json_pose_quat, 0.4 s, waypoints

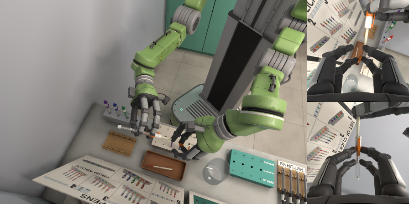R 645 164 318, 57 82 0, -40 28 87, 7, tips 18 -11 146, 18 12 146, -18 10 146, -18 -12 146. L 579 243 266, 49 -35 -80, -58 -82 0, 20, tips 18 18 146, 18 -18 146, -18 -6 145, -18 16 151. Base. Camera 745 354 833, -29 -42 -86, -80 59 -2
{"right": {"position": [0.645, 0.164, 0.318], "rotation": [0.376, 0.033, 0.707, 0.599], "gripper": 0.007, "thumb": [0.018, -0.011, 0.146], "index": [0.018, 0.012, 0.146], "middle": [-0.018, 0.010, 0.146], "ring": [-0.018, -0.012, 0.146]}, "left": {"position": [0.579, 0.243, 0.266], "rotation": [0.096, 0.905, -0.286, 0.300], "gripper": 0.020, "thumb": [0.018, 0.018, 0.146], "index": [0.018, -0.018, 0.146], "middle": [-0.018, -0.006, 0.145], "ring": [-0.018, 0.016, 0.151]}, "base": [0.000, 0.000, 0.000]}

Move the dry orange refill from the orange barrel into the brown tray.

{"right": {"position": [0.654, 0.157, 0.267], "rotation": [0.194, 0.228, 0.670, 0.679], "gripper": 0.000, "thumb": [0.018, 0.004, 0.139], "index": [0.018, -0.009, 0.135], "middle": [-0.018, -0.012, 0.134], "ring": [-0.018, 0.008, 0.136]}, "left": {"position": [0.575, 0.234, 0.269], "rotation": [0.072, 0.925, -0.293, 0.230], "thumb": [0.018, 0.018, 0.147], "index": [0.018, -0.017, 0.146], "middle": [-0.018, 0.007, 0.139], "ring": [-0.018, 0.001, 0.146]}}
